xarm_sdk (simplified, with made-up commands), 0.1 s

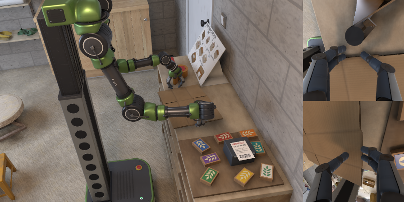R 523 -150 87, 0 37 -93, 10 -93 -36, 29, tips 0 -20 146, 12 26 148, -12 26 148. L 472 279 17, -2 6 -100, 99 -12 -3, 34, tips 0 26 145, 12 -26 147, -12 -26 147. Base. Camera 234 -1361 1193, 3 79 -61, 99 -10 -8
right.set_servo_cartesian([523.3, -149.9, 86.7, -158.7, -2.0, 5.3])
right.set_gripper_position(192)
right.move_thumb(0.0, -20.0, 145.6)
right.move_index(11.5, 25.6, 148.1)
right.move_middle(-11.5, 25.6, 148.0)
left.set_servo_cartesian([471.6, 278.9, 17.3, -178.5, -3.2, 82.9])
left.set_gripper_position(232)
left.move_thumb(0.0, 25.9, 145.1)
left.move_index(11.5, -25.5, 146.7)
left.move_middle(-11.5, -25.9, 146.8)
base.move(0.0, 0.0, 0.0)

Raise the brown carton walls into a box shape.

right.set_servo_cartesian([521.1, -133.3, 111.4, -154.9, -5.5, 5.6])
right.set_gripper_position(96)
right.move_thumb(0.0, -20.5, 145.1)
right.move_index(11.5, 10.6, 144.1)
right.move_middle(-11.5, 10.7, 144.0)
left.set_servo_cartesian([470.9, 276.8, 15.8, -178.3, -2.7, 82.5])
left.set_gripper_position(266)
left.move_thumb(0.0, 30.8, 146.1)
left.move_index(11.5, -25.8, 146.8)
left.move_middle(-11.5, -25.8, 146.8)
base.move(0.0, 0.1, 0.0)
